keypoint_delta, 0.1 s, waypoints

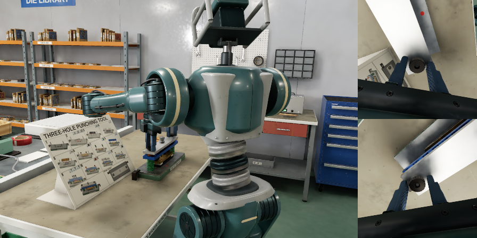R -27 422 1579, 0 100 0, -71 0 -70, 38. L -118 421 1336, 0 100 0, 56 0 -83, 38. Base. Camera 561, 1 21 98, 100 -2 0

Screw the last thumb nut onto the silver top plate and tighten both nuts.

R500500500475500514524500485 L499500499520500523481500479 B500500500
